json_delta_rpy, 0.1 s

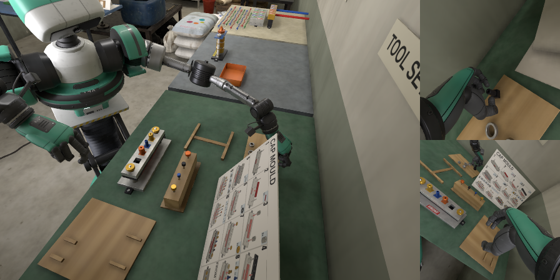R 436 -133 235, 0 1 -100, 71 70 0, 39, tips 14 20 124, 24 74 125, 6 74 125, -10 40 66, -22 39 60. L 678 455 40, 1 0 -100, -97 -25 -1, 15, tips 17 -26 106, 17 -68 107, 6 -43 74, -10 -40 66, -22 -39 59. Base. Camera 968 -104 702, -56 46 -70, 60 80 4

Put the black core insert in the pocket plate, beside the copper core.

{"left": {"position": {"x": 0.9, "y": 0.0, "z": -0.5}, "grip": 0.16}}
